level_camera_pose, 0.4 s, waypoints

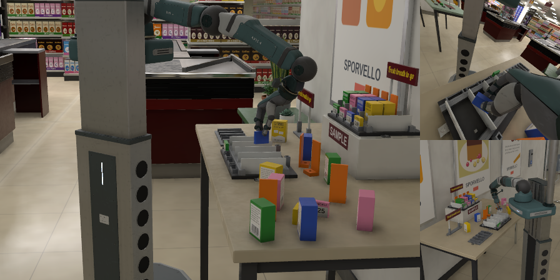R 168 375 1642, -22 95 -21, -50 8 86, 8, tips 15 35 124, 21 58 126, 4 58 125. Base. Camera 1348, 0 24 97, 100 -1 0
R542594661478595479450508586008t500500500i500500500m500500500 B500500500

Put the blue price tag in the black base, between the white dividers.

R541594663481597488440498580000t501506498i500497499m500498499
